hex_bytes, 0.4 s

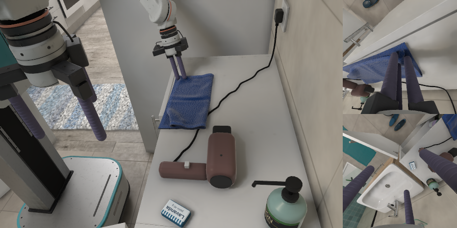R -204 277 326, 0 100 0, 16 0 99, 116. L -32 540 840, 17 95 -26, 46 16 87, 18. Camera 563, -9 65 75, 99 13 0

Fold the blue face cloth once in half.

7FD80280280080080000077B7F1707800800800F21
